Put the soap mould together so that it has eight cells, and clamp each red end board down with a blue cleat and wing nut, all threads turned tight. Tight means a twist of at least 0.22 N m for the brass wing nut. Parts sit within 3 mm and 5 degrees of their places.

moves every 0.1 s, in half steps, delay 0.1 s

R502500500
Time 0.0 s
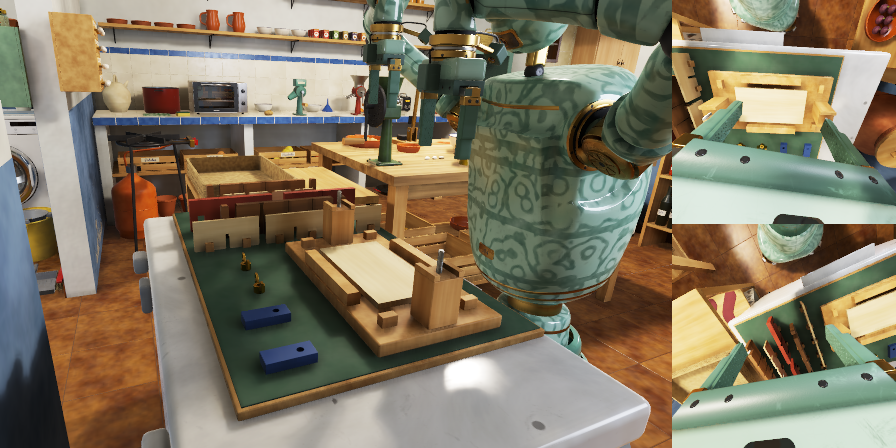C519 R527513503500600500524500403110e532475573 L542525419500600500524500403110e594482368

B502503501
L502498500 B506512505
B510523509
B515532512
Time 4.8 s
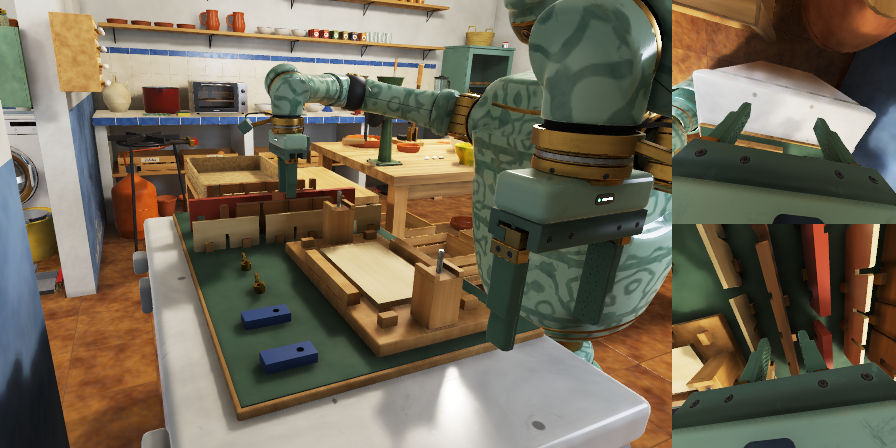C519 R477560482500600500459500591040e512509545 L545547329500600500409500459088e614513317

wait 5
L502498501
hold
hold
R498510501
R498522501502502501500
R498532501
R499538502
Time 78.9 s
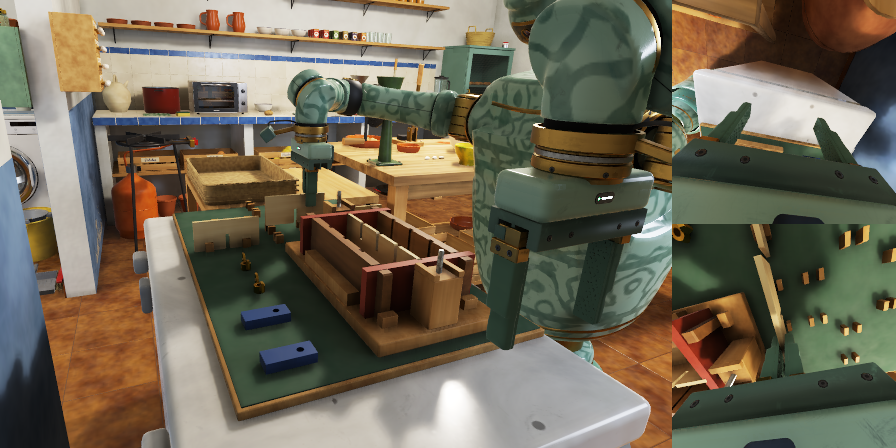C519 R490556470499600500460500592005e510509539 L545546330500600500409500459088e614512317

R530394459
R545414438
R558438419
R566464408
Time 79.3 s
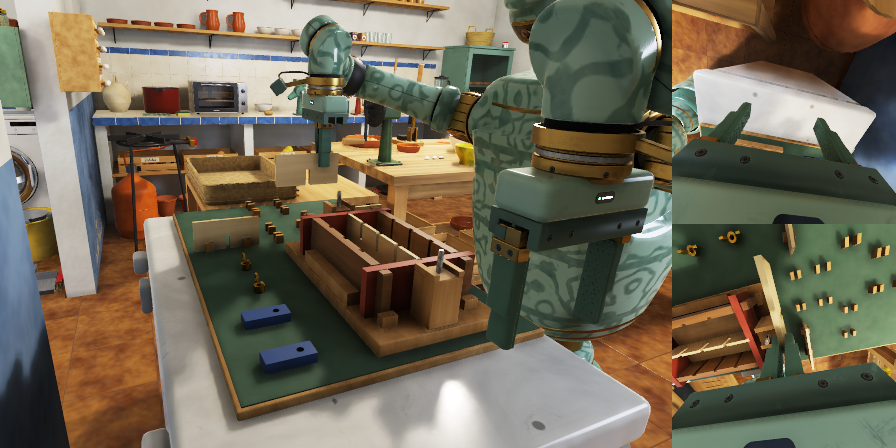C519 R499537457499600500460499592005e508497527 L545547330500600500409500459088e614512317

R571484404
R572496400
R572500400
R574502400498498499500
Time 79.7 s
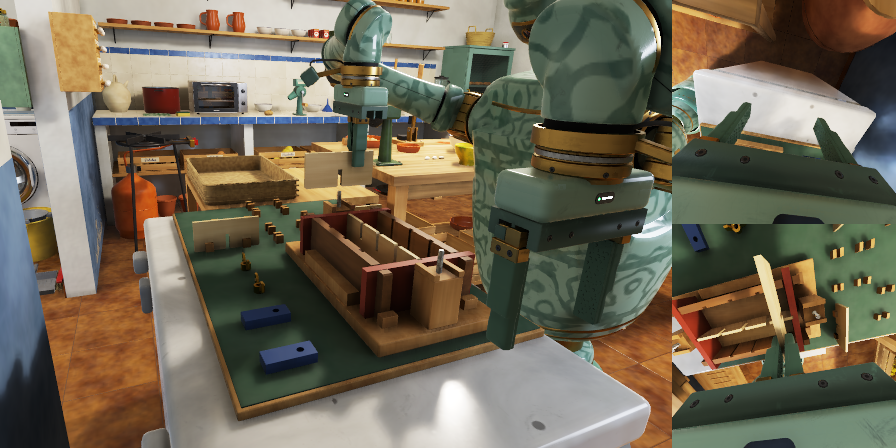C519 R515535435499600501460499592005e507495505 L545547329500600500409500459088e614512317

R572508402e512512391
R569518405
R561528416
R544540440
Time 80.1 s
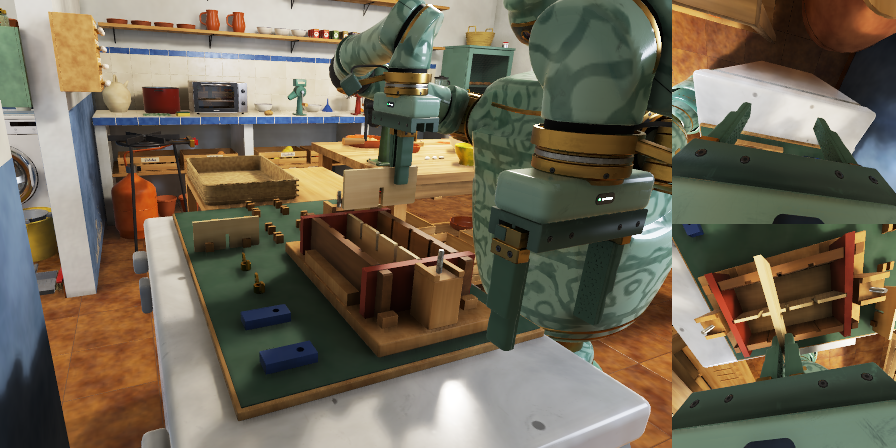C519 R529539414499600501459499591005e511497482 L545547329500600500409500459088e614513317

R524548465
R510540486
R503528497
R500514500
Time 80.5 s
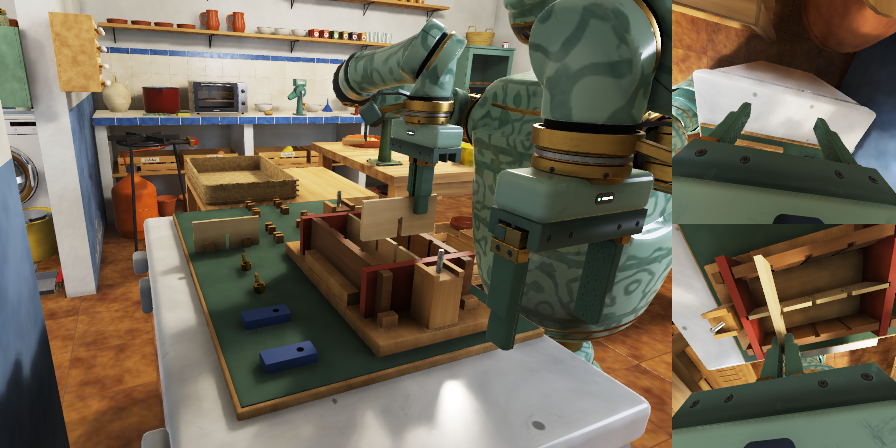C519 R533547410499600500459499591005e512502477 L545547329500600500409500459088e614513317

R499504502
hold
hold
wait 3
R502506501
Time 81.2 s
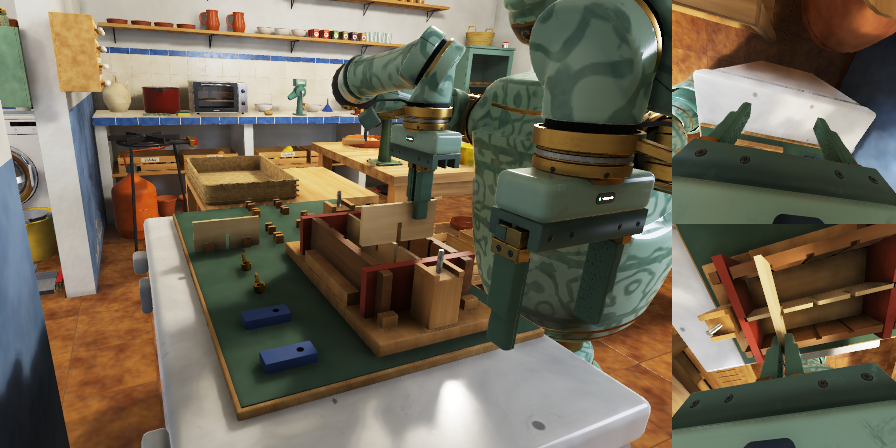C519 R533548410499600500459500591005e511503478 L545547329500600500409500459088e614513317

R504512499
R502516501
R502520501
R502530501
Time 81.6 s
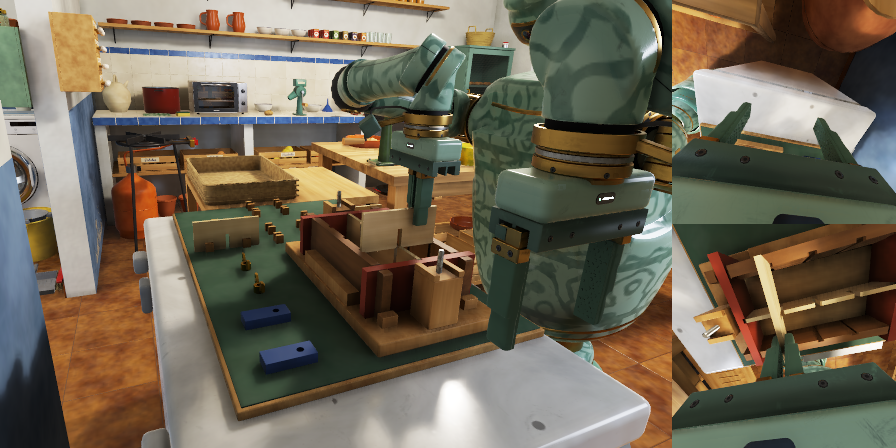C519 R533551410499600500459499591005e511505477 L545547329500600500409500459088e614513317

R502540501
R502546501
R501546502
R500538500
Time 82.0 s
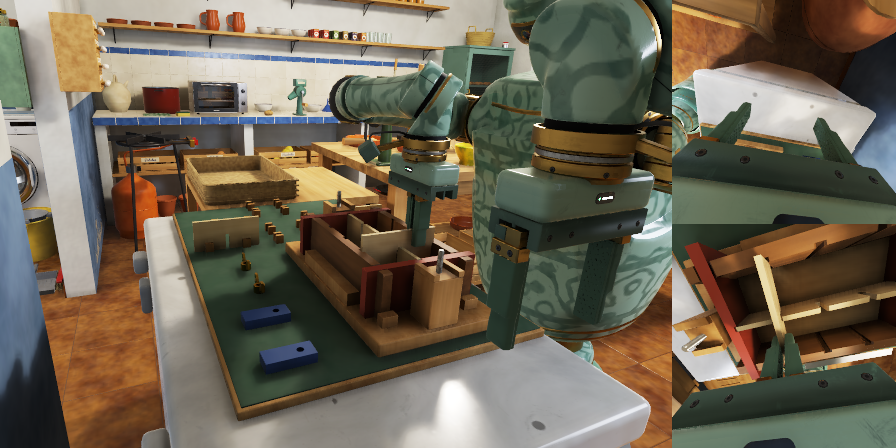C519 R533562410499600500459499591005e510512477 L545547329500600500409500459088e614513317

R500524500
R502512501
hold
hold
R501502502501500498527
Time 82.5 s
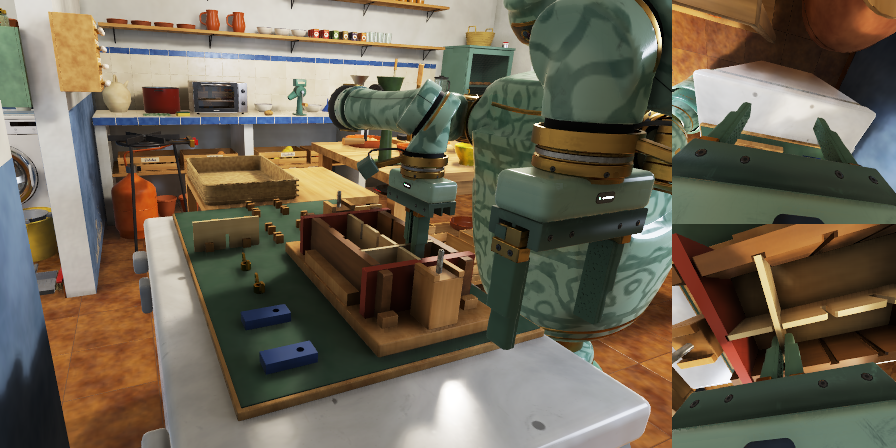C519 R533565410499600500459499591005e510514477 L545546329500600500409500459088e614513317

hold
hold
R500498500
R502494501
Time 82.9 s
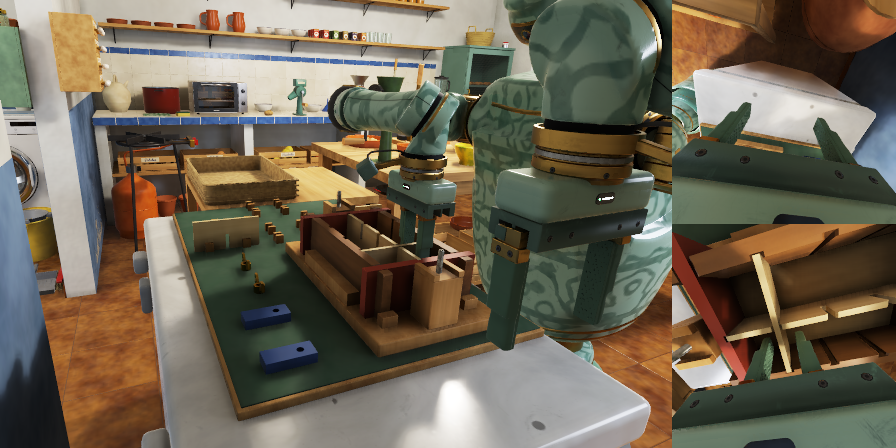C519 R533565410500600501459499591032e510515477 L545547329500600500409500459088e614513317

R502478501
R499456502
R496432505
R495416511
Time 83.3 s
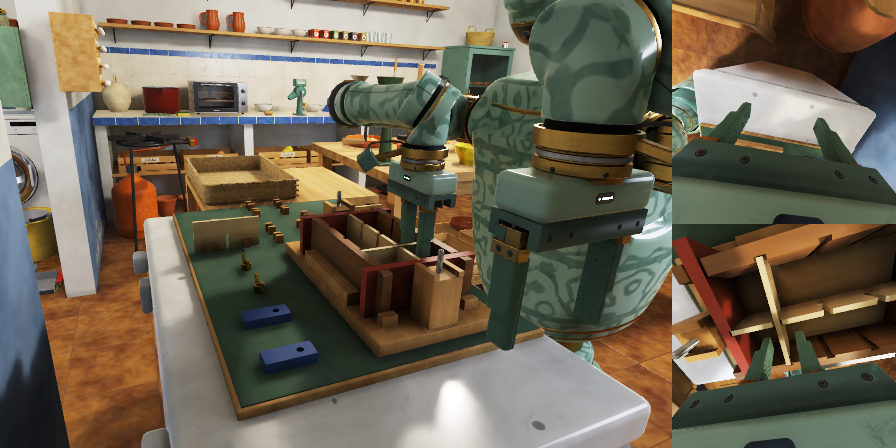C519 R533560410500600501459500591032e510511478 L545547329500600500409500459088e614513317

R490430526
R485456546e488482542
R475480572
R465494594
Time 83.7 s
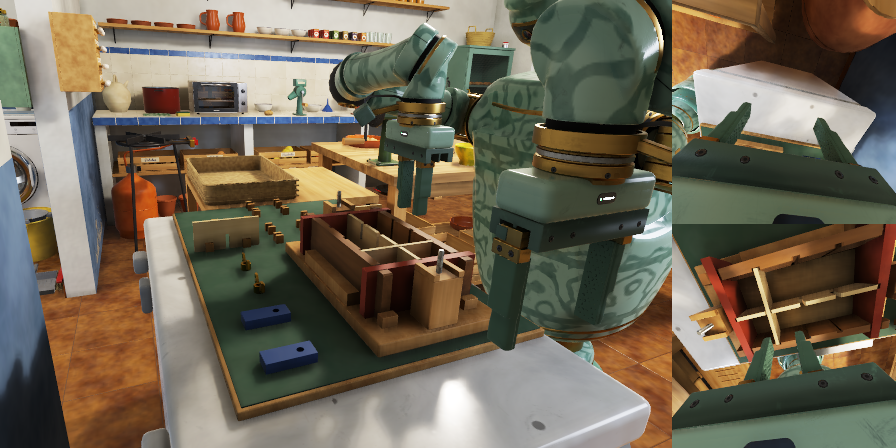C519 R530545418500600500459500591032e508503488 L545547329500600500409500459088e614512317

R459500609
R459500615
R459502615
R457506617
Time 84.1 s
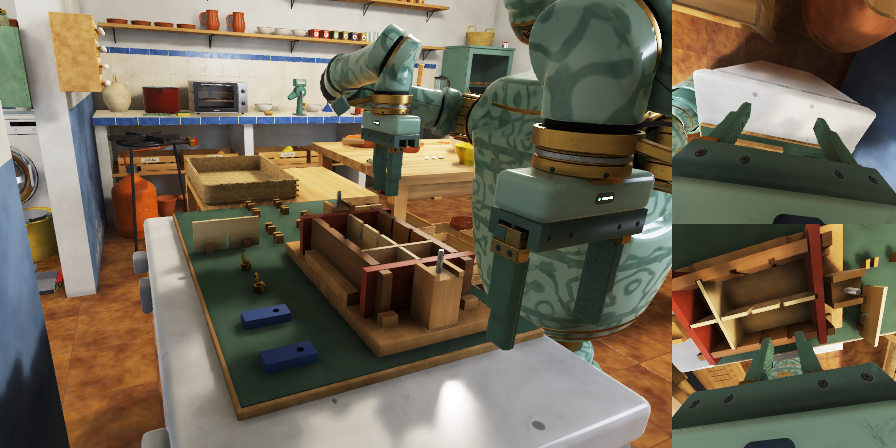C519 R522545438500600500459500591032e505503507 L545547329500600500409500459088e614512317

R457512617502500501500
R460518613
R463528608
R466540596
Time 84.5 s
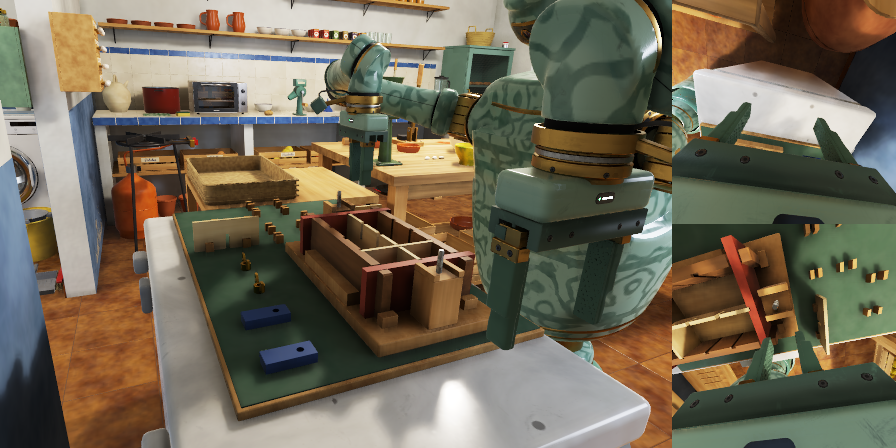C519 R512549466500600500459500591032e511507540 L545547329500600500409500459088e614512317

R476548568
R487550538
R494542515
R499530504
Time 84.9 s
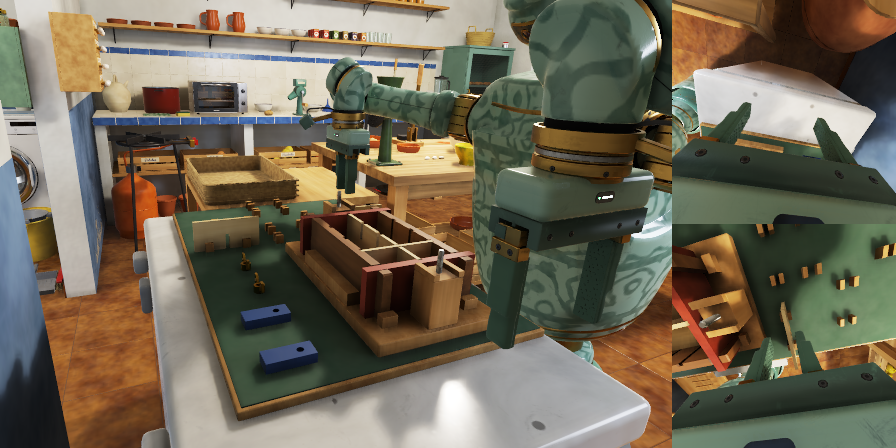C519 R507559479500600500459500591032e515513550 L545547330500600500409500459088e614512317

R502514501
hold
hold
hold
hold
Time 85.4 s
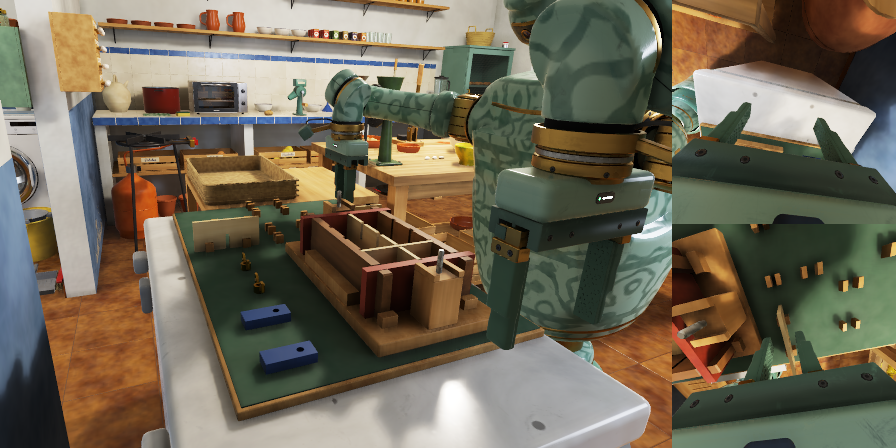C519 R507562479500600501459499591032e515513550 L545547329500600500409500459088e614512317

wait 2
R500510500499500502500
R500524500
R499536502
R499542502
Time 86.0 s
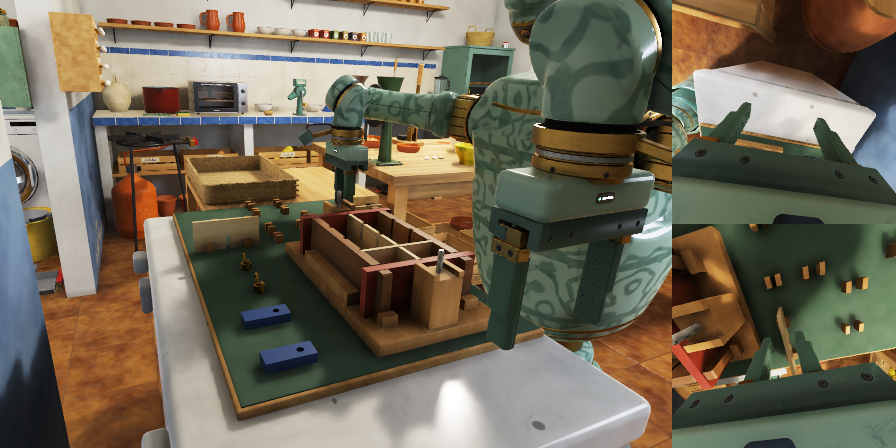C519 R507567479499600500459499591032e515516551 L545547329500600500409500459088e614512317

R502534501
R502522501
R502510501
hold
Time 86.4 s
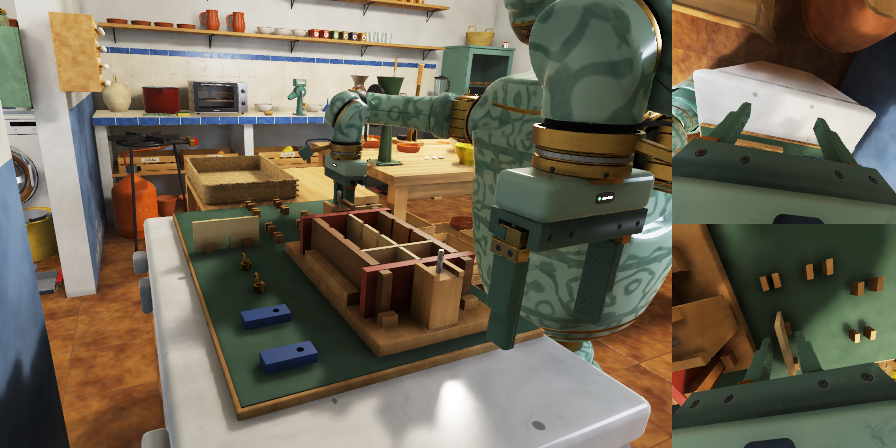C519 R507572479499600501459499591032e515519551 L545547329500600500409500459088e614512317

hold
R500498500500500500468
hold
hold
hold
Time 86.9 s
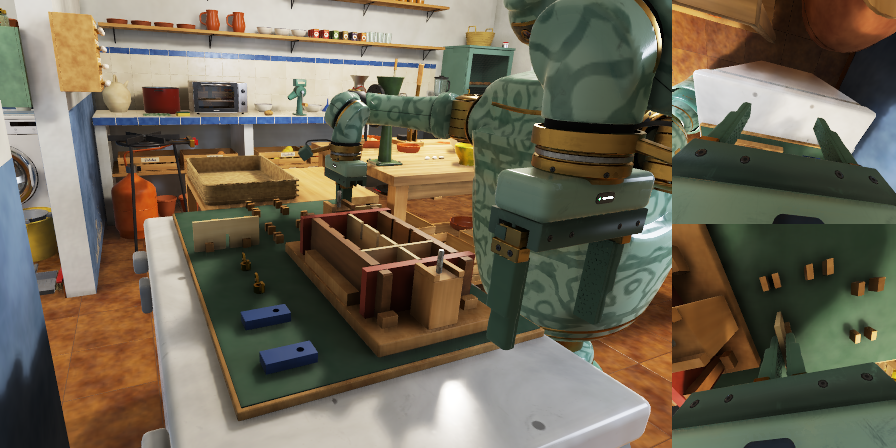C519 R507572479499600501459499591005e515519551 L545547329500600500409500459088e614512317

R502496501
R502478501
R500456500
R499424496
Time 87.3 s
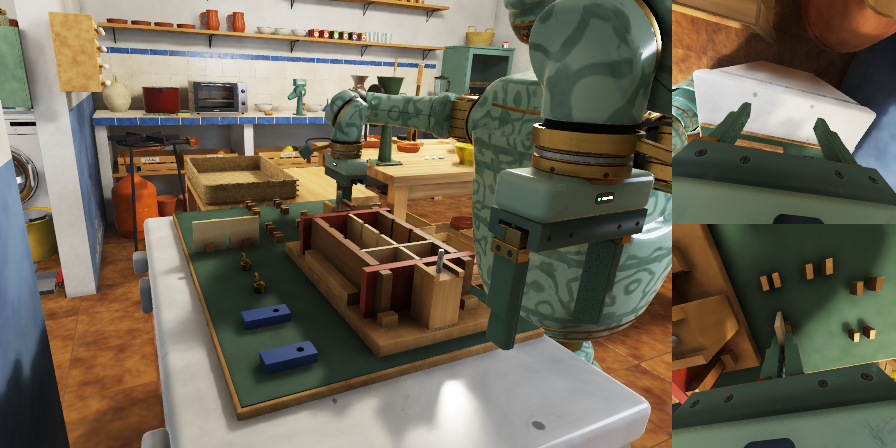C519 R507569479499600500459499591005e515516551 L545547329500600500409500459088e614512317

R501398488
R503388468
R505394445
R508416421
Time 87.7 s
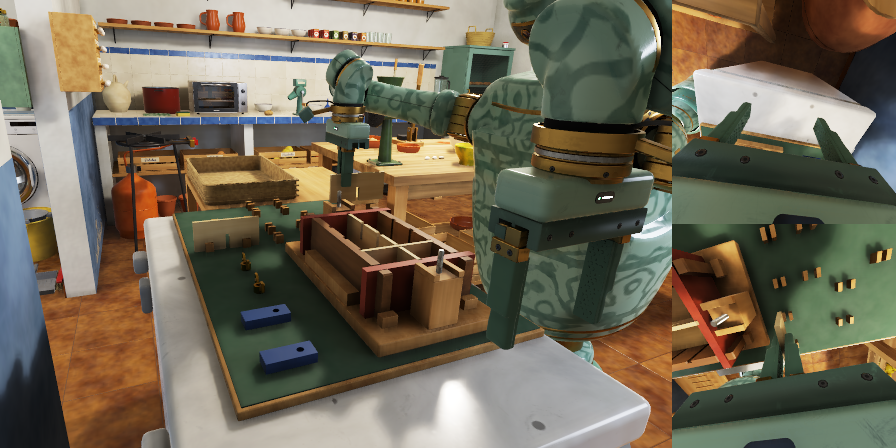C519 R507547474499600500459500591005e512504542 L545546330500600500409500459088e614512317

R510438399
R512464385
R512488379
R513500375
